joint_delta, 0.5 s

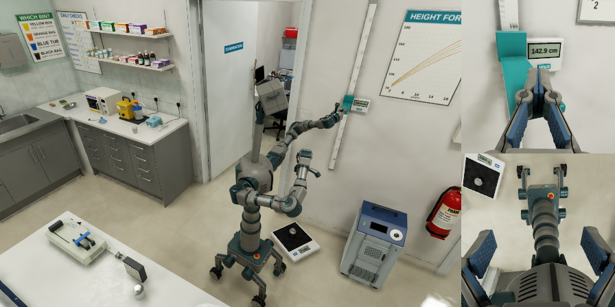R joints 108 7 -61 105 -66 115 -73, 311 33 1171, 0 0 -100, 0 -100 0, 96. L joints 7 106 34 108 13 -100 58, 348 660 1458, 21 96 16, 98 -21 -1, 0. Torso joints 321. Base. Camera 668 -1205 2186, -49 69 -54, 82 58 0

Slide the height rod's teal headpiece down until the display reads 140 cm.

L506458480537465483503500 B500500500
